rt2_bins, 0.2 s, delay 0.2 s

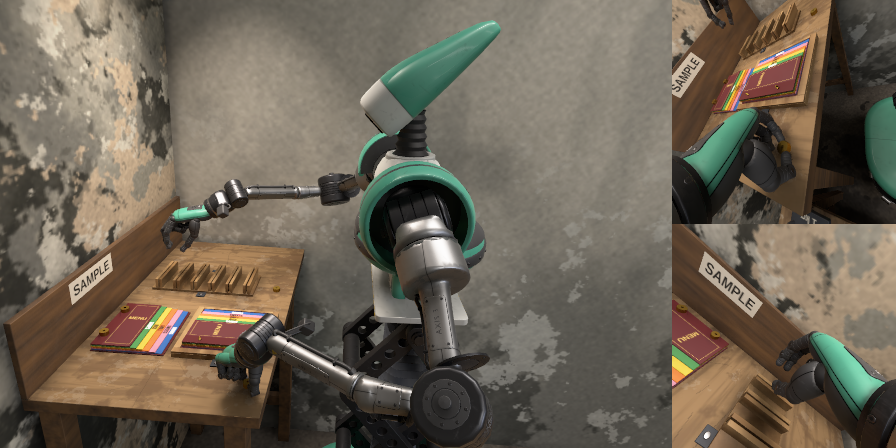R 606 -181 998, 33 6 -94, 93 17 34, 21, tips 15 29 125, 24 65 125, 6 65 125, -10 40 66, -21 39 60. L 321 199 865, 0 -1 -100, -60 80 -1, 6, tips 18 -31 107, 18 -61 108, 6 -43 68, -9 -40 60, -21 -40 54. Base. Camera 144 908 1500, 2 -94 -35, -100 -4 6

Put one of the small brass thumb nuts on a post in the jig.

0 128 128 128 128 128 128 197 128 128 128 128 128 128 128 128 128 128 128 128 128 128 128 136 122 145 127 128 153 255 128 128 128 128 128 128 128 128 127 127 127 128 128 128 127 128 128 128
